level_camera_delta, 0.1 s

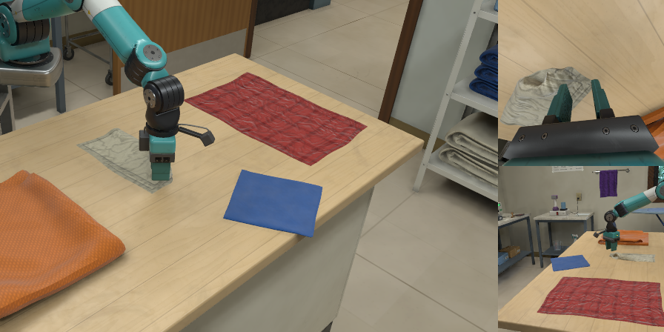R -108 778 1125, 0 100 0, 17 0 -99, 34. Camera 823, 7 55 83, 99 -12 0

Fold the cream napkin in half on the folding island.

R489524497500507500500
